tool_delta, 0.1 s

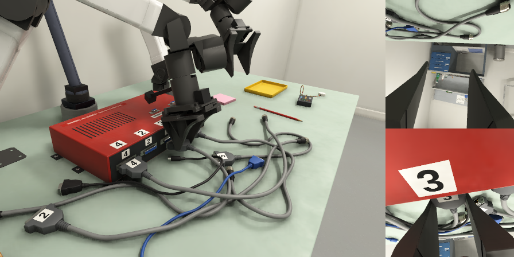R -8 293 517, 27 93 -23, 58 3 81, 40. L 145 180 750, 41 63 -66, 86 -2 51, 57. Camera 334, 2 44 90, 100 -5 0

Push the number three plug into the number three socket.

R505500498500502500490 L500500500500500500499
